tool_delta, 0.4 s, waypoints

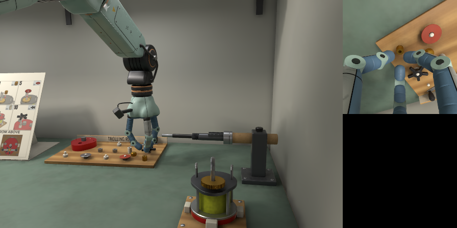R -84 254 794, 0 100 1, -34 -1 94, 17, tips 0 -18 145, 13 7 145, -14 8 145. Base. Camera 309, 0 20 98, 100 3 0

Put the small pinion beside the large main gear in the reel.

R501500507500500501490t500506498i494496497m507496497
